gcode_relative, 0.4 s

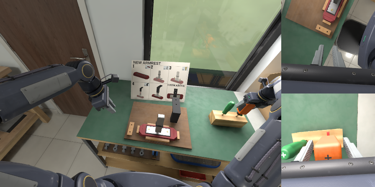R 528 -580 168, 27 -2 -96, -7 -100 0, 72. L 378 154 282, 8 -30 -95, -97 -25 0, 21. Base. Camera 53 4 718, 70 5 -71, 6 -100 0

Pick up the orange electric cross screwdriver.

T1 G91 G1 X0.1 Y-0.6 Z-0.2 A0.1 B0.1 C0.0 S29.6
